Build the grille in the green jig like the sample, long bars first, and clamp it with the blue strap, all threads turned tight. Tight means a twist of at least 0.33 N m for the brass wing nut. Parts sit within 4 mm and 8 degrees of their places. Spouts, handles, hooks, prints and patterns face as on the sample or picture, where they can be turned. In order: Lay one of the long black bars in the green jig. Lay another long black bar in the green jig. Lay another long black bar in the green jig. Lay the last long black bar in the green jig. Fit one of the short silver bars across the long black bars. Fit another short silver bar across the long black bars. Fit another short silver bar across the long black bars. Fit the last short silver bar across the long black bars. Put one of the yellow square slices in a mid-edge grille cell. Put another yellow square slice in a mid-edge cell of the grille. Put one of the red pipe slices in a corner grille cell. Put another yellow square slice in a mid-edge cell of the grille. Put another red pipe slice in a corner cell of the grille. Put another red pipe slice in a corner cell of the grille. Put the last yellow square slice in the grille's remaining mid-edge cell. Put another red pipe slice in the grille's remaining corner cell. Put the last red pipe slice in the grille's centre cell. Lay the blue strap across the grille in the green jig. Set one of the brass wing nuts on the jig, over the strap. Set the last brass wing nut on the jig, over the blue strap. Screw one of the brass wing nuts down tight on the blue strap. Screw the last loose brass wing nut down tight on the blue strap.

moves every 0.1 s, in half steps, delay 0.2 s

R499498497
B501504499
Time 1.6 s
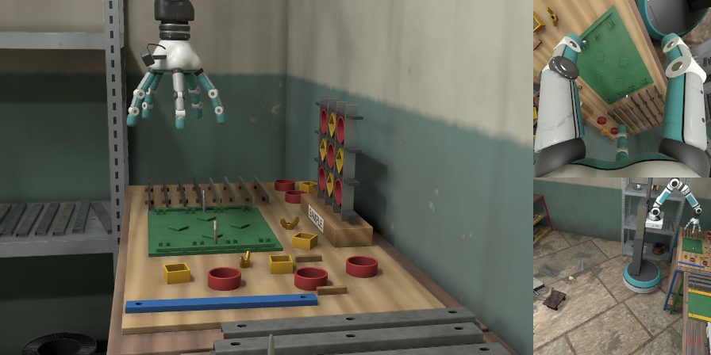C513 R456543573500600500478500598158t500410647i585472647m553573647r447573647l415472647e378416557

B505514498
B511527496
B516539494
B519548492
B522554491
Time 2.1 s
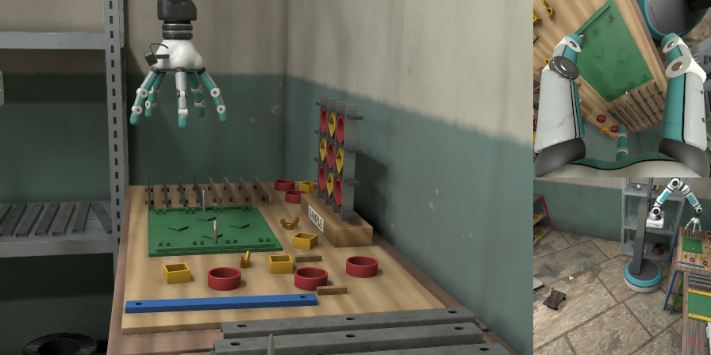C513 R457543579500600500479500598158t500410647i585472647m553573647r447573647l415472647e379416563

B523557491
B522556491
B520551492
B517542493
R496498494 B512531495
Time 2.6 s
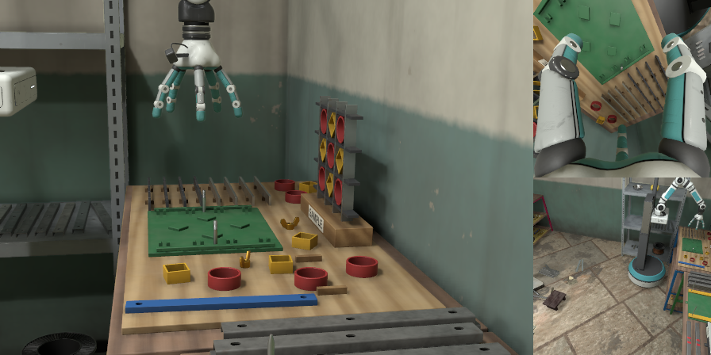C513 R464543607500600500482500598158t500410647i585472647m553573647r447573647l415472647e385416592

B507519497
hold
hold
hold
hold
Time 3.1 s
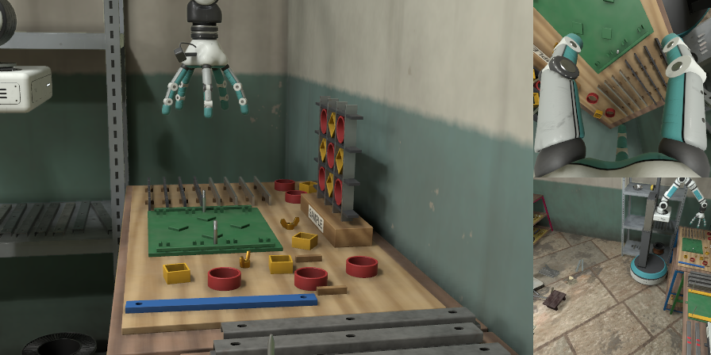C513 R466543617500600500483500599158t500410647i585472647m553573647r447573647l415472647e388416606

hold
hold
hold
hold
R497492496t500501500i499500500l501500500
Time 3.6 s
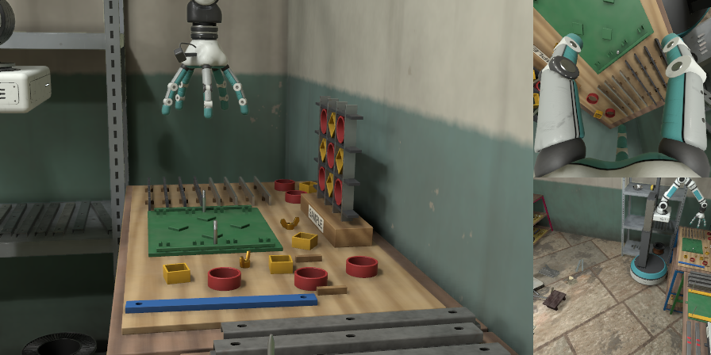C513 R466543617500600500483500599158t500410647i585472647m553573647r447573647l415472647e388416606

R496488500500502500500t500504500i496501500m498497500r502497500l504501500
R487498509500508500500t500507500i493502500m496494500r504494500l507502500
R476514517500516500500t500510500i491503500m494492500r506492500l509503500
R467530527500522500500t500510500i490503500m494491500r506491500l510503500
R461542530500526500500t500509500i490504500m494491500r506491500l510504500
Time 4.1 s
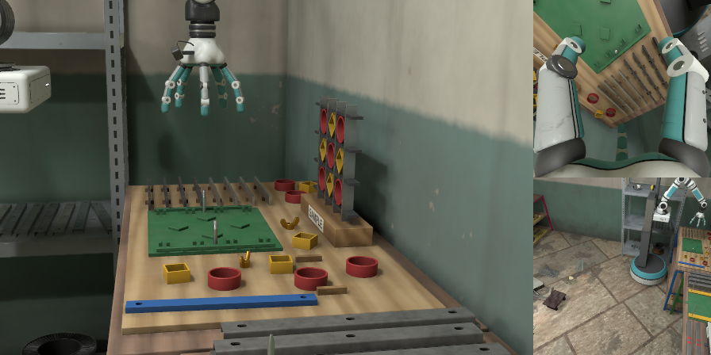C513 R464543619500600500487500599153t500416647i580474647m550568647r450568647l420474647e387415606

R460548534500530500500t500506500i490504500m494491500r506491500l510504500
R460546534501530498500t500505500i490504500m493491500r507491500l510504500
R458546533501528498500t500505500i490503500m493491500r507491500l510503500
R459548531502528501500t500506500i490503500m493491500r507491500l510503500
R460550532502528501500t500507500i489503500m493491500r507491500l511503500
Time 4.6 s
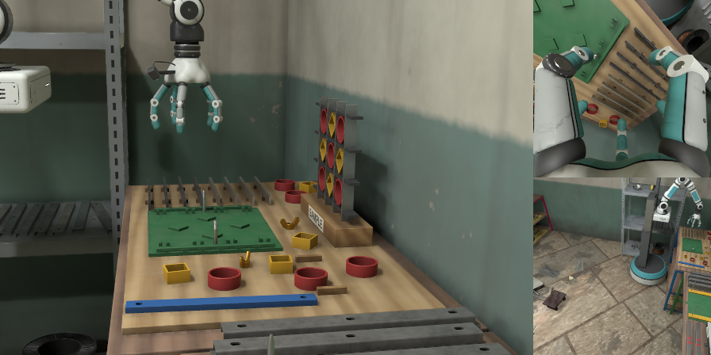C513 R455555628500600499513501599123t500428647i565479647m540555647r460555647l435479647e388416610

R460550534500528500500t500508500i489503500m493491500r507491500l511503500
R458550533500530500500t500509500i489503500m493491500r507491500l511503500
R458550533503530499500t500509500i489504500m493490500r507490500l511504500
R459550531503528499500t500509500i489504500m493490500r507490500l511504500
R459552531500528500500t500509500i489504500m493490500r507490500l511504500
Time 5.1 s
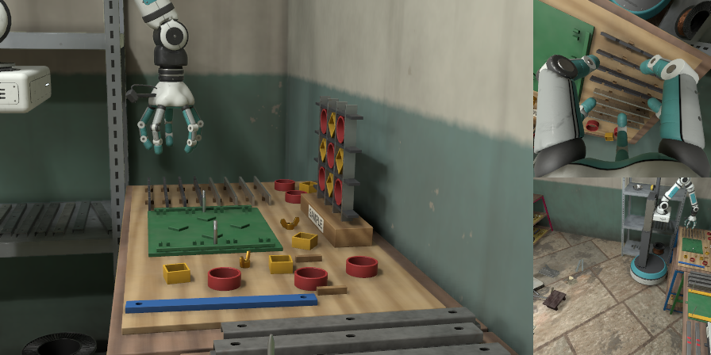C513 R445567637500600499537501593097t500438647i551483647m531543647r469543647l449483647e392420617

R460554532500528500500t500510500i488504500m493490500r507490500l512504500
R462556533503528499500t500510500i488504500m494491500r507491500l512504500
R465552528503526499500t500511500i494502500m496495500r504495500l506502500
R469548523500520500500t500511499i495501499m497496499r503496499l505502499
R477538516500514500500t500512499
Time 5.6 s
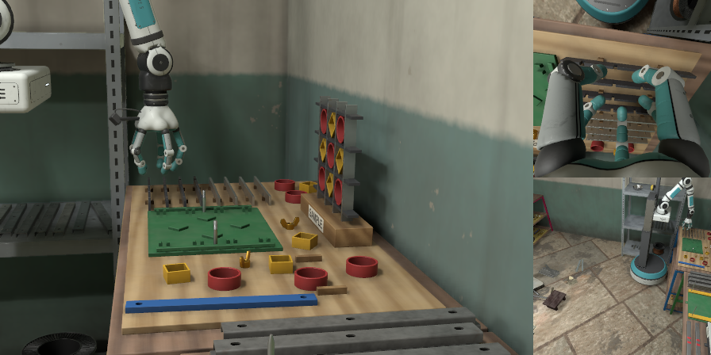C513 R434584647500600500562500578061t500454647i534489647m521528647r480528647l466489647e399426627

R487528509502508501500t500504499i493502498m496494498r504494498l507502498
R494514504502504501500t500512495i479507491m488483491r512483491l521506491
R498506499t500501500i500500501m500501500r499501500l500500501
Ri502500501m501502501r499502501l498499501
Rt500498502i511497504m507509504r493509504l489497504
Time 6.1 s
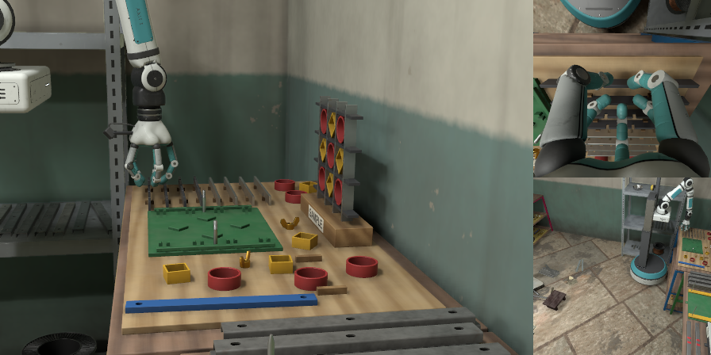C513 R430592651500600500570500572034t500468644i521493643m513518643r487518643l479493643e403432634

Rt500500501m504505502
Rr498503501l496499501
hold
hold
R497498496
R497496496
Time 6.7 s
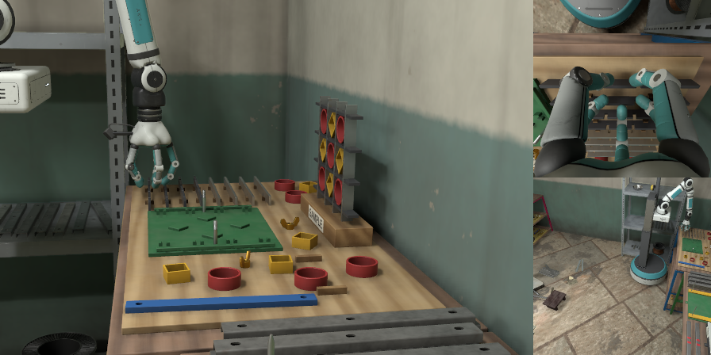C513 R430592650500600500569500572048t500467646i530491646m519526646r482525646l470490646e403432634

R497496496
hold
hold
hold
R501510494501500498500t500503500i497501500m498498500r501498500l503501500
R502522492t500506500i494502500m496495500r503495500l506502500
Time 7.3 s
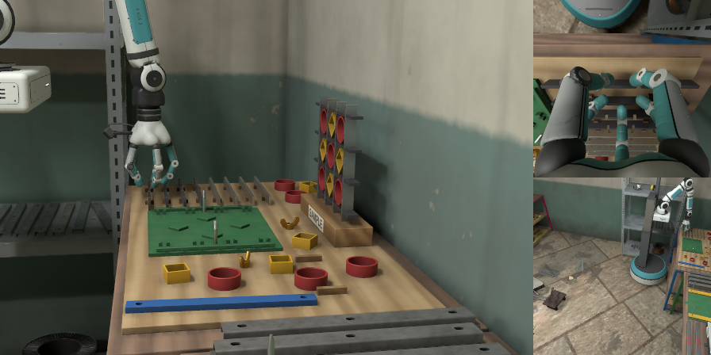C513 R429592650500600500569500572048t500467646i530490646m519526646r482526646l470490647e403432633

R501526494t500509500i491503500m494492500r506492500l510503500
R499522497t500511500i489503500m493491500r507491500l511503500
R499514497t500511500i489503500m493490500r506492501l512504500
R499506497t500505500i497501499m498497499r500500501l502501499
Rt500505498i492503496m495493496r503496498l508503496
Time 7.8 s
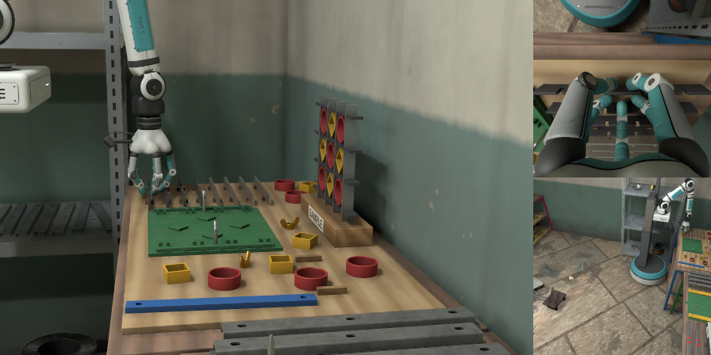C513 R430597649501600500569499572026t500478646i521493647m513518647r489515645l479493647e407436635

Rt500509495i486505492m492488492r507490493l514504491
R496500498t500514491i479507487m488483487r511484488l521507487
Rt500508495i488504493m495491494r505492494l511502494
Rt500507496i489505494m497493496r504494496l508500496
hold
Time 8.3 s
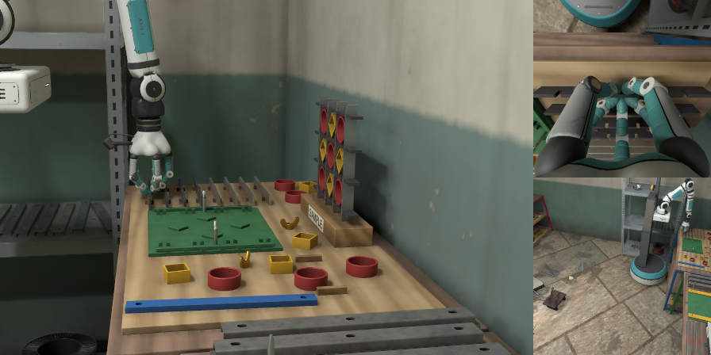C513 R430598649500600500569500572008t500485644i513494644m506510643r495508642l489498643e407437635

Ri490506494l509500496
R496496498498500499500m498492496l509499496
R496488498
R499474493
R506458469
R514448442
R518456420t500509496i488508492m497490495r505492495l512499494
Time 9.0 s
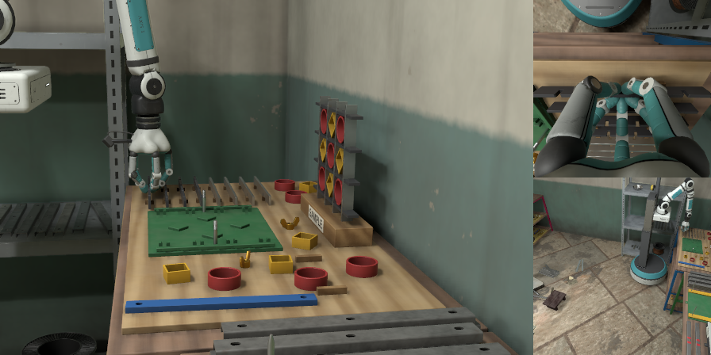C513 R429596649501600499569500572009t500485644i513494644m506511643r494508642l488498643e406435635

R522468407t500510494i486509490m496488493r507491493l514499492
R524480403499502502500t500512493i484509488m495486491r508489491l516500491
R525486401
R525490401i483510488m495486492l516499491
R523492400i484510489r506492494
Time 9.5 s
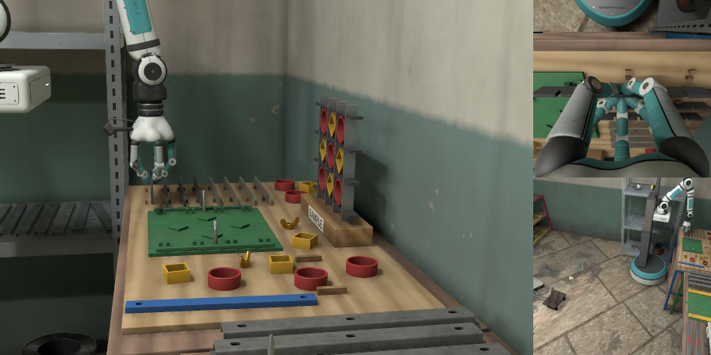C513 R435586628500600500570500572007t500485644i512494644m506510643r495507642l489498643e404427618

R523494400
R525498401
R525502401499500502500
R525506401
R525510406m496485491l517498491
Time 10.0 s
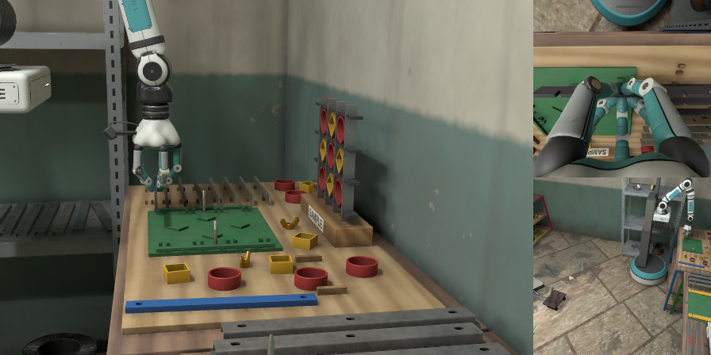C513 R441585602500600500570500571005t500485644i512495644m506510644r497505640l489497644e406427602

R521514413
R517518431
R512518452i484511488l517498490
R505514476
R502508492
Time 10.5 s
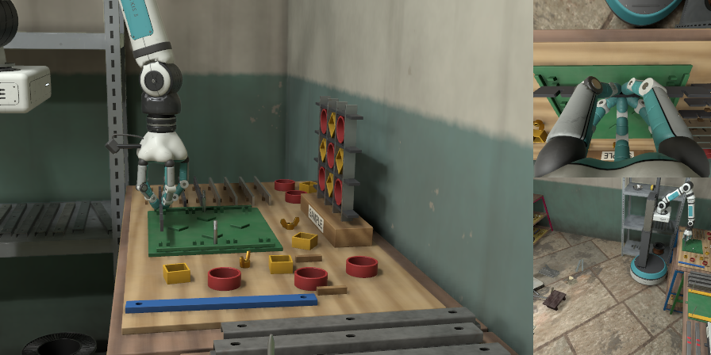C513 R447589578499600500570501571005t500485644i512494644m506510644r497505640l489497644e410432587

hold
hold
Ri483512487l517497490
hold
hold
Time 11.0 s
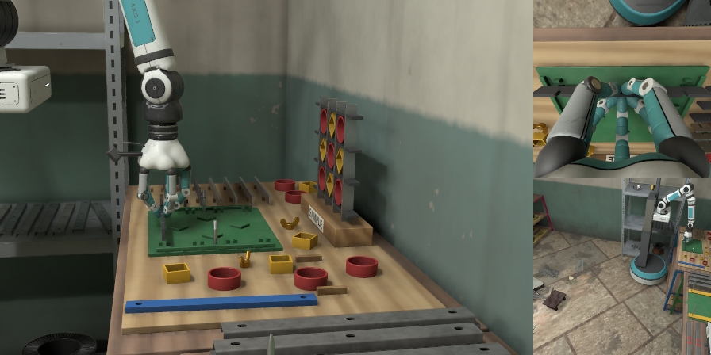C513 R449591575499600500570501571005t500485644i512495644m506510644r497505640l489497644e412434585

hold
R497498501
Rm497484491l517496490
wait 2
R499502502497500501500
R499508502496498500500i483513486
R499512502496498500500
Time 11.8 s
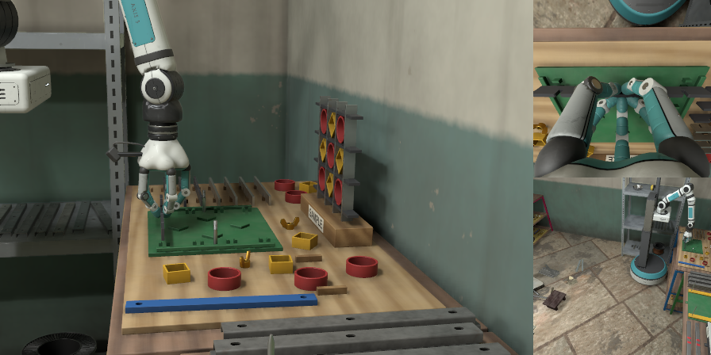C513 R448591575499600499570501571005t500485644i512495644m506510644r497505640l489497644e412434585

R497510501
R497506501498500499500
R498502504
R498502504502500501500
R496504503
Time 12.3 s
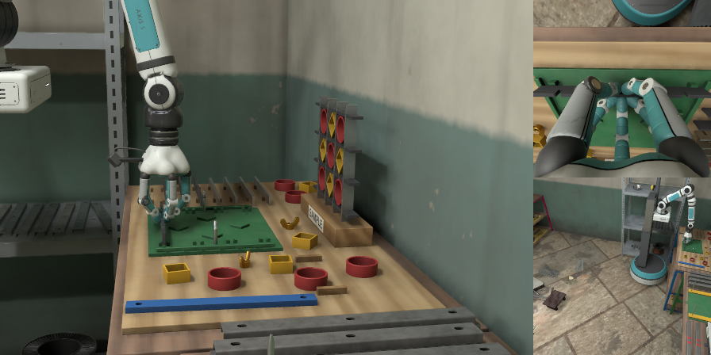C513 R449594576499600497569503572005t500485644i512495644m506510644r497505640l489497644e415436586

R496506500504500502500
R498504499t499512493i483514486m498484491l517495490
R498502499
hold
hold
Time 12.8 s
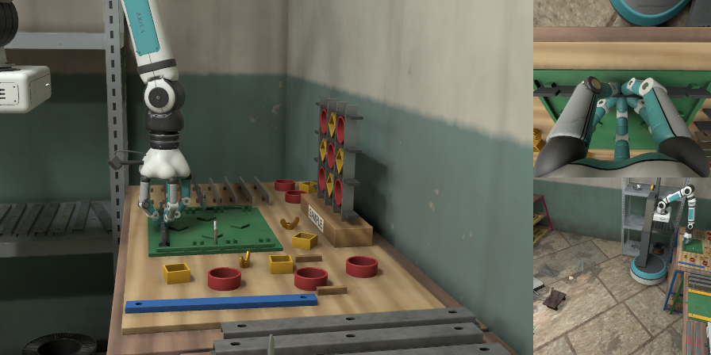C513 R449596576498600498569503572005t500485645i512495644m506510644r497504640l489497644e416438585

Rt500506497i491506494m498492496r503496497l509499496
R497500501t500501500i499500500m500499500r500499500l501500500
Rt500499500i501500500m500501500r500501500l499500500
R499500502m501501500r500501500
R500500500501500498500t500499499i501501499r500501499l500499499
Rm501500499r499501499l500499499
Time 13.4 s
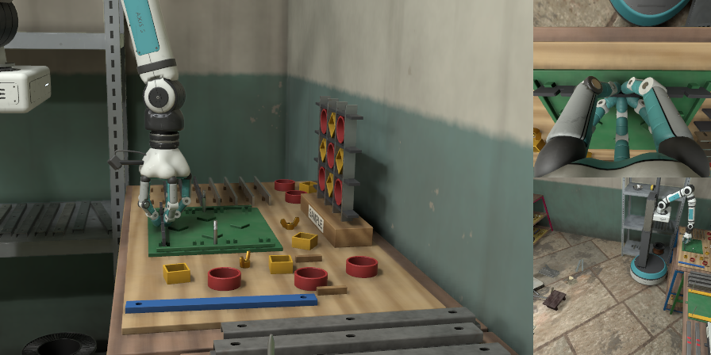C513 R449596576498600498569503572007t500484645i513493645m506511644r496505641l487497644e416438585

R498496499t500495500i506500500m503503500r497504501l496498500
R498490499t500489501i512498501m507508501r491512504l489495501
R497480501t500484501i518497502m510512502r488516505l482493502
R498470508t500489501i513497502m509511502r489515504l486494502
R494462541t500495501r493510503l492497502
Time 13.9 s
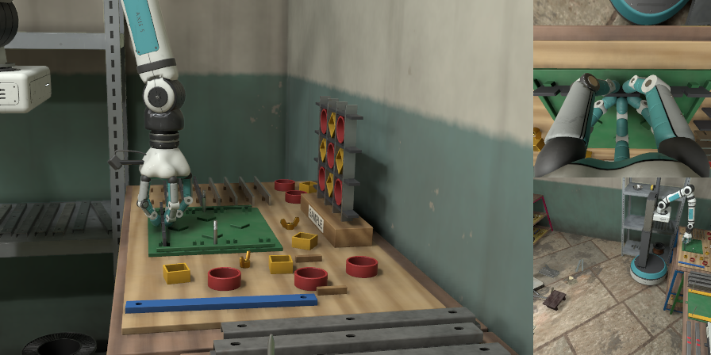C513 R449595576499600499569502572018t500478645i518493645m510515644r493510642l483495644e415437585

R488460576i502499501r496506502l498499501
R486468600
R486480609
R485490610
R485492610503500499500
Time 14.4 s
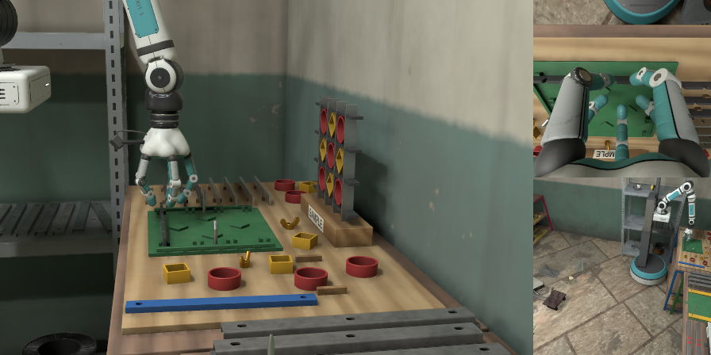C513 R447587590499600498569502572047t500468647i531490647m518526646r482525646l469490647e409430595

R483496609
R483498609
R485502610503500499500
R485506610
R487512607
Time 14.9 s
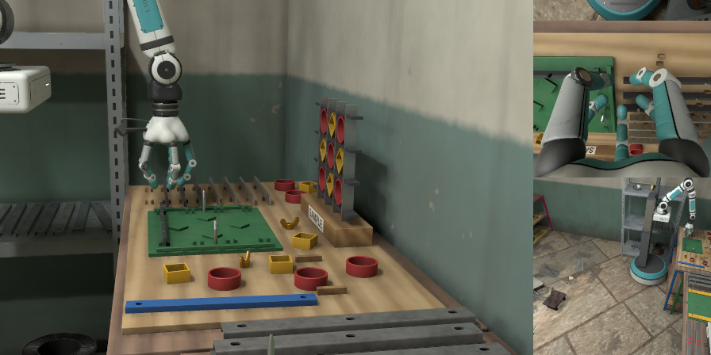C513 R444585617499600498569502572047t500468647i531490647m518526646r482525647l470490647e406428613

R488516600
R490522582503500499500
R490526557
R494520531
R499510511
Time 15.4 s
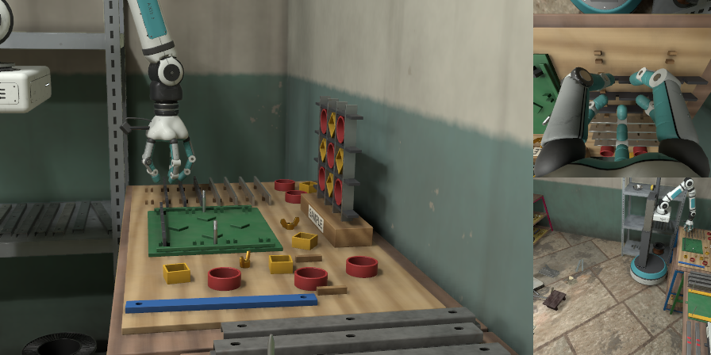C513 R440589648500600499569501572047t500468647i531490647m518526646r482525647l470490647e405432630

R498504499
hold
hold
hold
hold
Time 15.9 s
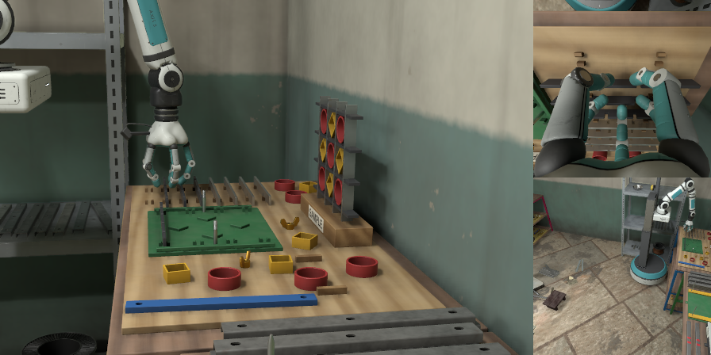C513 R440592652500600500569500572047t500468647i531490647m518526646r482525647l470490647e407435633

hold
R499498497
hold
R499498497
hold
R499498497
R499500497t500502500i498501500m499499500r501498500l502501500
R501510494t500505500i494502500m497496500r503496500l505502500
R500520491500502500500t500508500i491503500m495493500r505493500l508503500
R499524493t500510500i489504500m494491500r506491500l510503500
R499522497500500500500t500511500i489504500m493490500r507491500l512504500
R499514497t500507500i496501499m496494500r503496500l507502499
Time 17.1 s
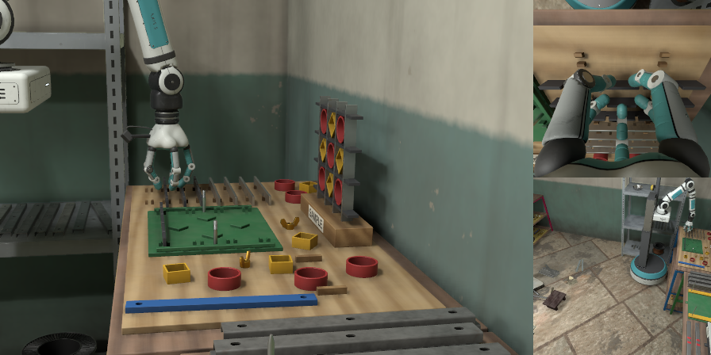C513 R440594651500600500570500572042t500471647i528491647m517524647r483523647l472491647e408437633

R499506497t500505498i491503496m496494497r503496498l508503496
Rt500511494i483505491m491487491r507490493l515505491
R496500498t500516491i477508486m487482486r511484488l521507487
Rm490484489r509487491l518504490
Ri483508489m493487492r508489492l515502492
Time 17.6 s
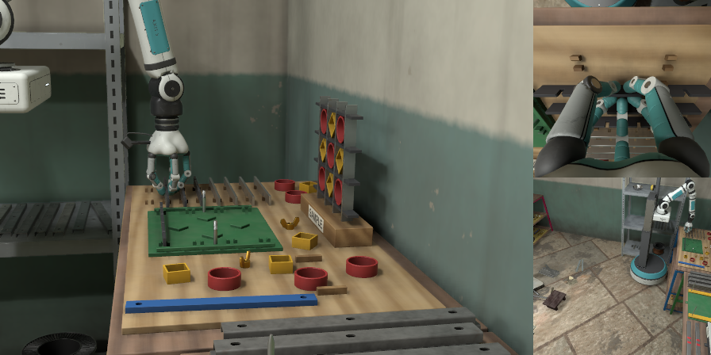C513 R440598651500600499570500572013t500483646i515494645m508513645r493510643l486497644e410439634

R499498497m493486491r506491493l516501491
hold
Ri484509489
R498496499
R498486499
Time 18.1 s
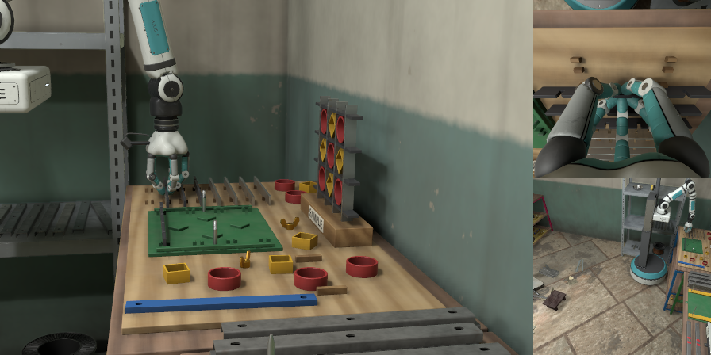C513 R440598651500600499570501571006t500486645i512494644m506511644r497505641l488498644e410439634

R501472494m494486491l516500491
R508454473
R516444448
R523448423
R528464409499500502500i484510488l516499490
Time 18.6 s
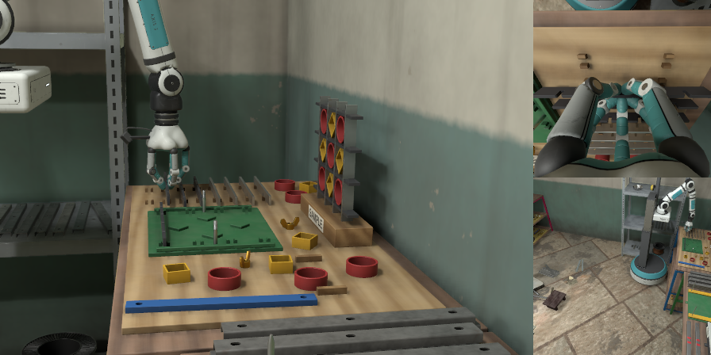C513 R441593649500600499570500572005t500486645i512495645m506511644r497505641l488498644e408435631

R530478404
R531486402
R531490402i484511488m495485491l516498491
R531492402
R532496400499502502500
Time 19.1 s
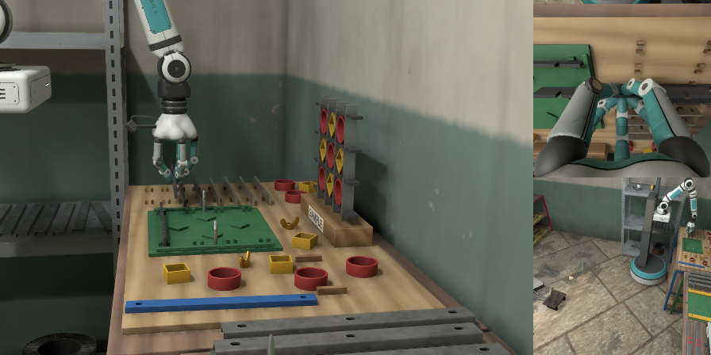C513 R448584626499600500570501572005t500486645i512495645m506511644r497505641l488498643e407429615

R534500401
R533504403
R530508404
R529512405m496485491l516497491
R528516414497500501500
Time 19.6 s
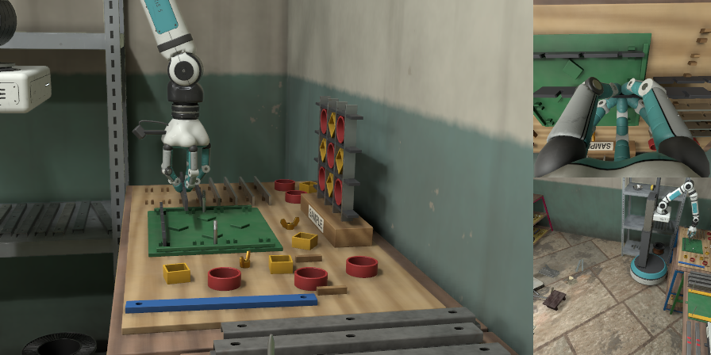C513 R456584602498600500570501571005t500486645i512495645m506511644r497505641l488498644e412431600

R521520432
R513520453t499512492i484512487l516496491
R507514477
R502508492
R498502499
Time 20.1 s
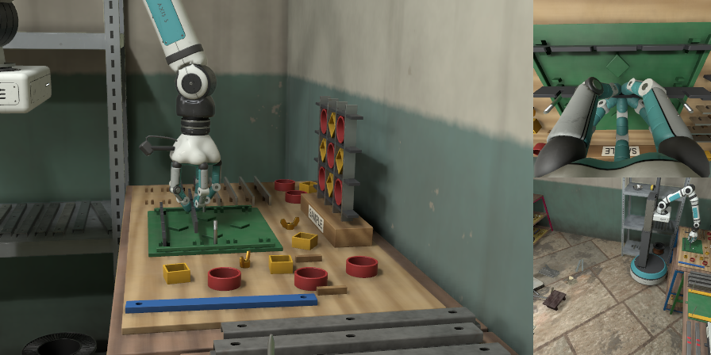C513 R464590579497600499570502571005t500486645i512495645m506511644r497505641l488498644e417438589

hold
hold
Rt499512493i484513487m497485492l516495492
hold
R497498501
hold
